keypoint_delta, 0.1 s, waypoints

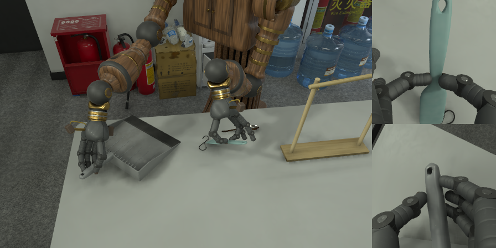R -297 780 626, -9 72 -69, -70 45 56, 23, tips 0 -18 145, 23 16 146, 0 23 146, -23 16 146. L 131 758 707, 18 81 -57, -87 -14 -47, 7, tips 0 15 129, 23 -78 145, 0 -10 131, -23 -78 145. Camera 1584, -1 69 72, 100 1 0

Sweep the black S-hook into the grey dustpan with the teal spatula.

R500500500490507509510494493t500505498i500497499m500497499r500496498 L502488496491495494481493482t500491494i500499500m500511494r500500500
